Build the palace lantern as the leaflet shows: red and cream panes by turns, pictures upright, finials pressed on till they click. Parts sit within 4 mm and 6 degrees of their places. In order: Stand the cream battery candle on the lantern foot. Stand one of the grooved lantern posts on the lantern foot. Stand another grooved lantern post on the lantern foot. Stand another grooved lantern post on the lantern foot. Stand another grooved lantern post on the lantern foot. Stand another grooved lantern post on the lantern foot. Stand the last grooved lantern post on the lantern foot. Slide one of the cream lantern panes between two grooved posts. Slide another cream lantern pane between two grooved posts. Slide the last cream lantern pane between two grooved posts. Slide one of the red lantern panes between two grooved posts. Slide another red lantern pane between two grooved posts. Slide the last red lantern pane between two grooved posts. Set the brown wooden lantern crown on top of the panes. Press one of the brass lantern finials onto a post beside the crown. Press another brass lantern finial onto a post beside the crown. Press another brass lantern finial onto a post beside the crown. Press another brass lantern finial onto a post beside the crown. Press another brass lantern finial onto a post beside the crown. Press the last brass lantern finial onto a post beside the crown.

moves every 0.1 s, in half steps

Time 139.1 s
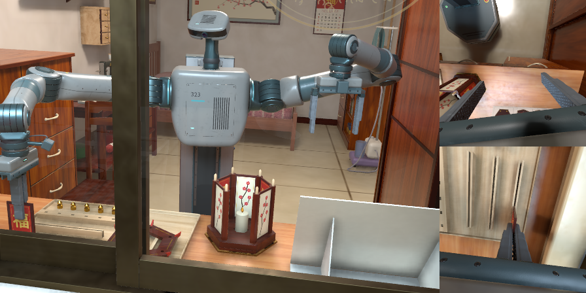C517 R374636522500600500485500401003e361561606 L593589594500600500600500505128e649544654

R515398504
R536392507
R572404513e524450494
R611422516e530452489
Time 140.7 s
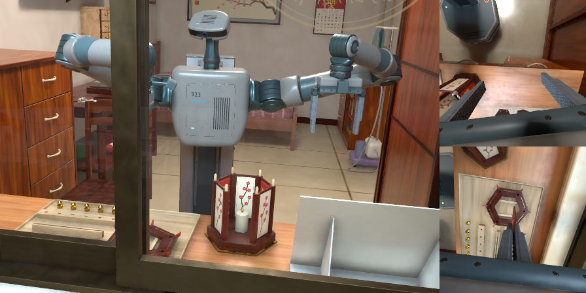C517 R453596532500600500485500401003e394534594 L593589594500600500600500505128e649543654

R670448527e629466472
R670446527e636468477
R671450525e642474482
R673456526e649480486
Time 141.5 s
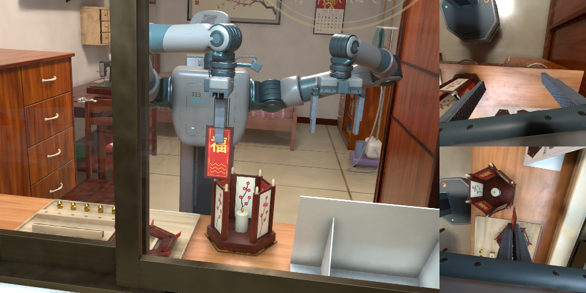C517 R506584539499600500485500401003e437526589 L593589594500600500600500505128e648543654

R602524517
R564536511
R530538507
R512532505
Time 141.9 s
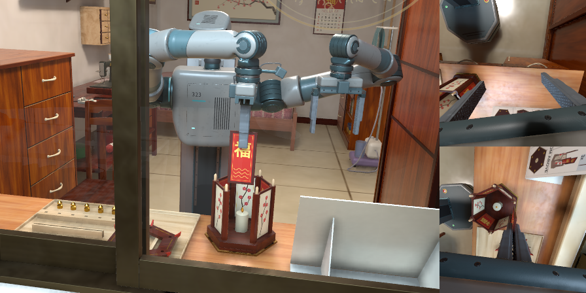C517 R519589541499600500485500401003e449529589 L593589594500600500600500505128e648543654

R502522504
R500516503
R499510502
R497506503
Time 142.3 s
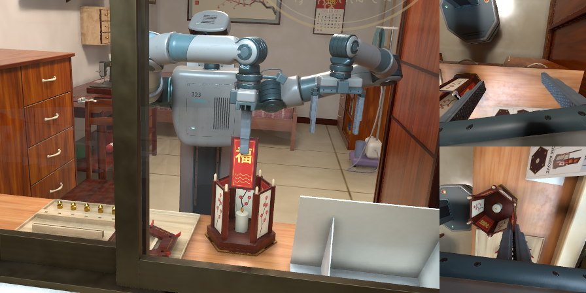C517 R520592541500600500485500401003e448531588 L593589594500600500600500505128e648543654

hold
hold
hold
hold
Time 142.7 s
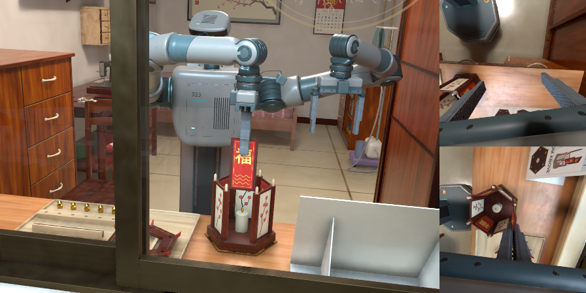C517 R520593541500600500485500401003e448531588 L593589594500600500600500505128e648543654

hold
hold
R496498502
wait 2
R494504501
R494508501
R494514501
R496514502
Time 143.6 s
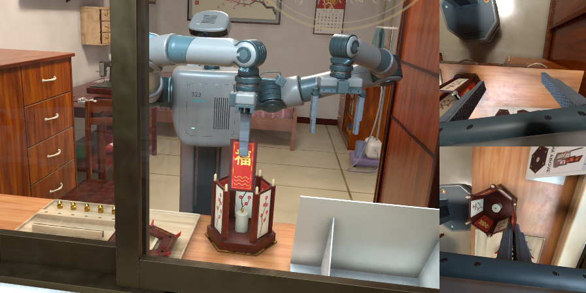C517 R519594541500600500485500401003e448532588 L593589594500600500600500505128e648543654

hold
hold
hold
hold
R497512503
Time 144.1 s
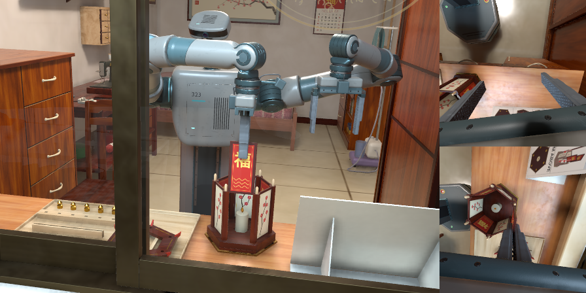C517 R519595541500600500485500401003e447532587 L593589594500600500600500505128e648543654

R499528502
R499556502
R499580502
R497600503
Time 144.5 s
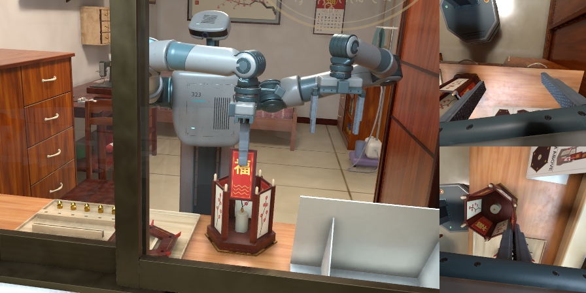C517 R519602541500600500485500401003e447535586 L593589594500600500600500505128e648543654

R497610503e494552479
R497616503e497556479
R497614503e498558480
R497600503e501554483
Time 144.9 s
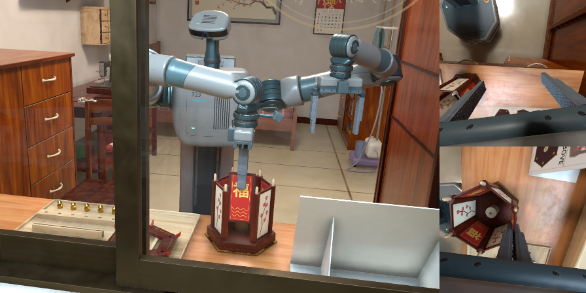C517 R519619541500600500485500401003e445543583 L593589594500600500600500505128e648543654

R497580503e501548486
R496558502e503536490
R496540502e504526493
R497524503
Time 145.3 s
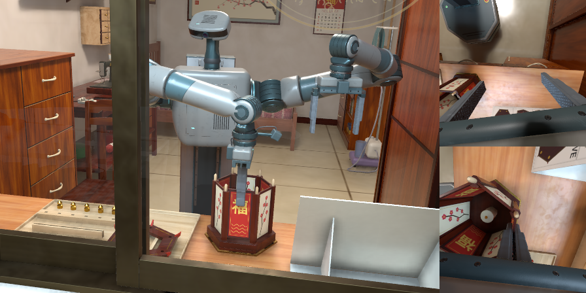C517 R519631541500600500485500401003e445549581 L593589594500600500600500505128e648543654

hold
hold
hold
R497500500500500500540
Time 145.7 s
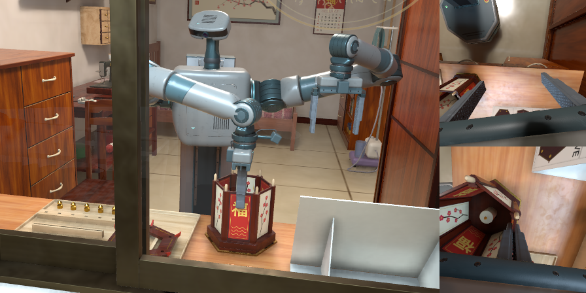C517 R519632541500600500485500401003e445549581 L593589594500600500600500505128e648543654

R497496500500500500540
R497486500500500500538
R497468503
R497436503
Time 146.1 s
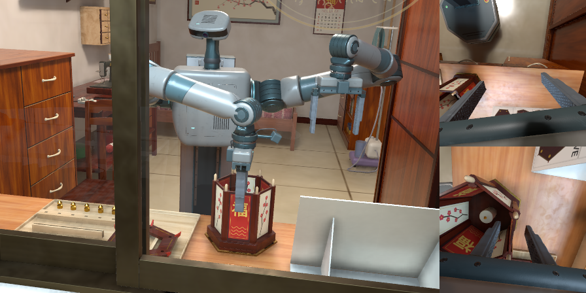C517 R519631541500600500485500401056e445549581 L593589594500600500600500505128e648543654

R495408503
R483392499
R467396493501498498500
R436422483500492500500
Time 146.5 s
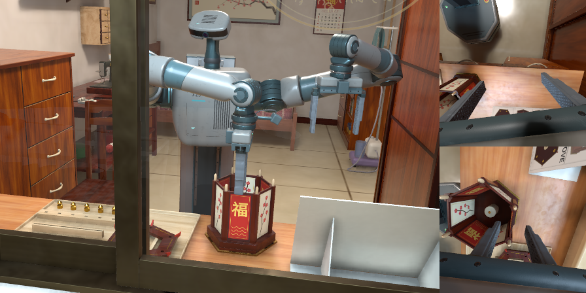C517 R517617540500600500485500401056e443542583 L593589594500600500600500505128e648543654

R408454476500484500500
R379496465500474500500e412504497
R360530459500466500500
R355566458500462500500
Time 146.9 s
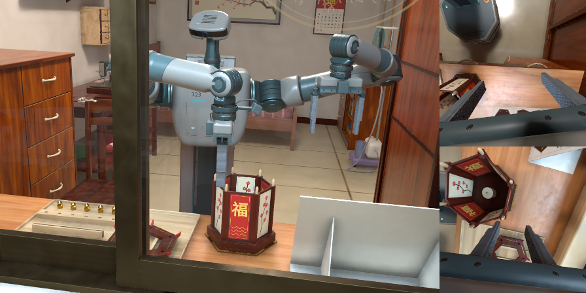C517 R502613535500600500497500400056e431540583 L593589594500600500600500505128e648543654

R360592459500462500500
R367608463500462500500
R370618463500464500500
R372620464500464500500
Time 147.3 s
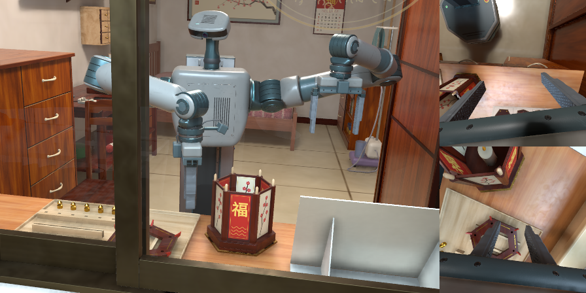C517 R481628529501600500517500401056e415550582 L593589594500600500600500505128e649544654

R374620464500466500500
R382612467499470502500e439570502
R395598470499474502500e449560505
R420576478e466548503
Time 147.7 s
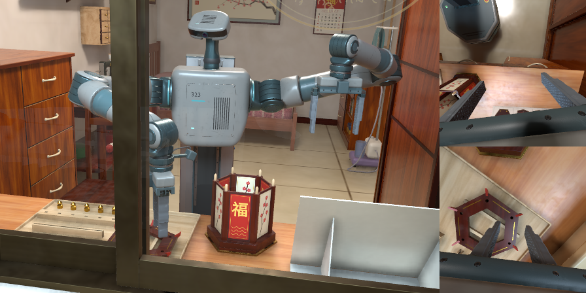C517 R463646523500600500533500406056e404561582 L593589594500600500600500505128e649543654

R446556487e480536502
R470532493
hold
hold
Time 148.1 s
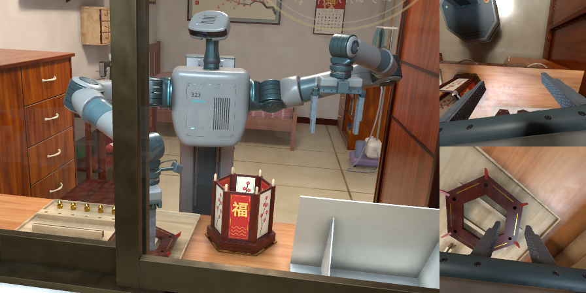C517 R457653521500600500537500407056e400565582 L593589594500600500600500505128e649544654

hold
hold
R499506502
R499516502
R500534503
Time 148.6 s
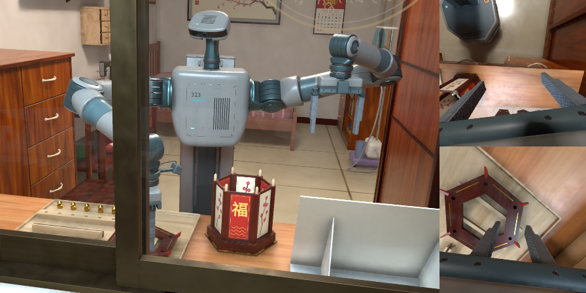C517 R457654521500600500537500407056e400566582 L593589594500600500600500505128e649544654

R499546502
R499546502
R497536503
R497522503
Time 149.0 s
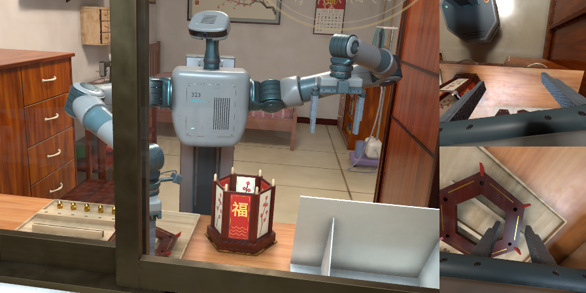C517 R457661521500600500537500407056e401569582 L593589594500600500600500505128e649544654

hold
hold
R499500502
hold
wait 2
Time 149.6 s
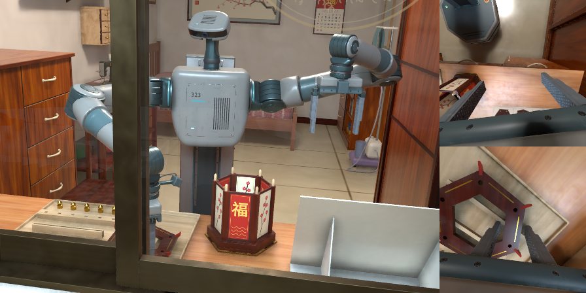C517 R457662521500600500537500407056e401570582 L593589594500600500600500505128e649544654

R499498502500500500460
R499498502500500500460
R499498502500500500462
hold
R497496503
R497484503
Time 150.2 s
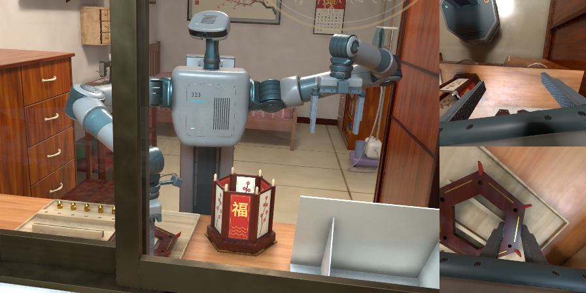C517 R457662521500600500537500407037e401570582 L593589594500600500600500505128e649544654

R500466503
R506432505
R516398508
R534368515500498500500
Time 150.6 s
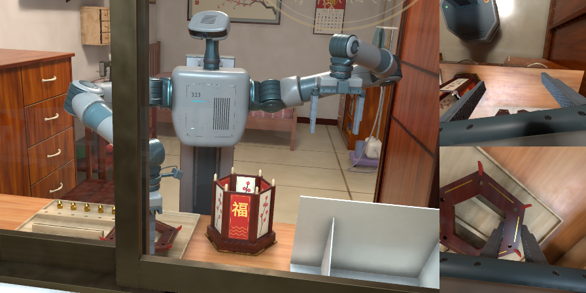C517 R457655521500600499537499407037e401566582 L593589594500600500600500505128e649544654

R555350522501496498500e532420503
R571340527503490500500e546412504
R577338530502486501500
R579342529502484501500
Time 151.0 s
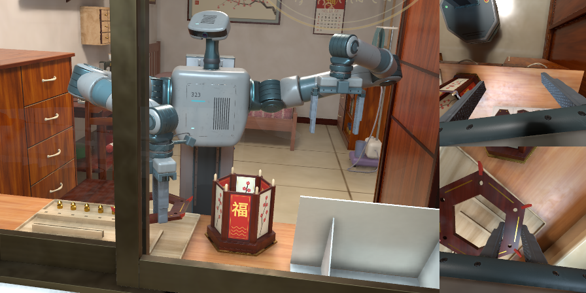C517 R467632524500600500540500408037e405553583 L593589594500600500600500505128e649544654

R583354532500482500500
R594386537500480500500
R611422542500476500500
R634458548502472501500
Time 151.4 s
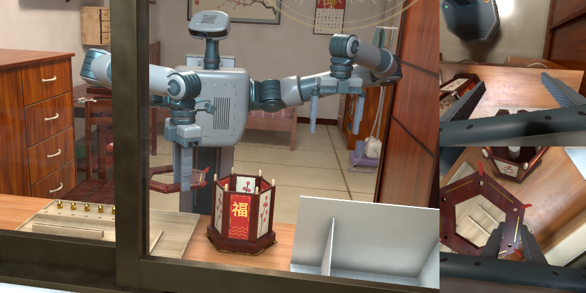C517 R481613529500600499549499413038e415543584 L593589594500600500600500505128e649544654

R653480554502468501500
R666492557500464500500e629496492
R671494561501462498500
R671492561501462498500
